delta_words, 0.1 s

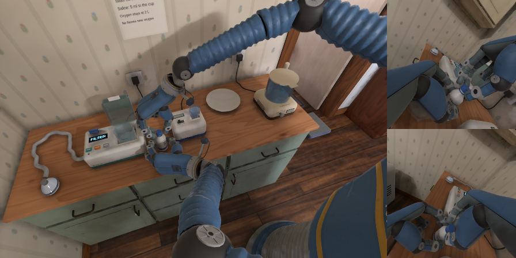R -185 662 537, 1 100 -1, -99 0 -17, 31, tips 26 47 197, 42 104 200, 11 103 199, -18 65 106. L -183 735 524, -35 36 87, 93 1 37, 41, tips 26 -40 198, 42 -107 200, 11 -107 199, -19 -69 90. Camera 1590, -3 77 63, 100 4 0

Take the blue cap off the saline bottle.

R up 1 cw 15 open 1t500500500i500500500m500501500r500500500 L near 1 tipaway 0 close 15t501483496i499510498m500508497r500500500
